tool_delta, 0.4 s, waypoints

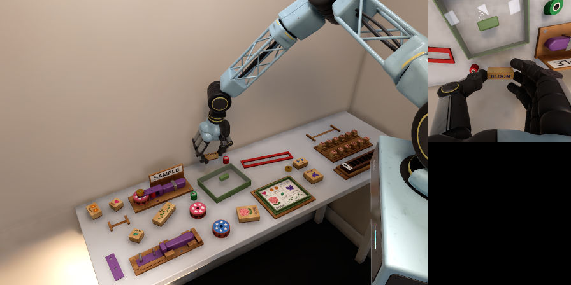R -14 815 1049, -10 99 14, -95 -6 -31, 51, tips 0 -37 175, 30 30 177, 0 38 178, -30 30 177. Base. Camera 915, 0 59 81, 100 0 0

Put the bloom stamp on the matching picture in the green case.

R524462491510497549485t500506499i500500500m500491498r500500500 B500500500
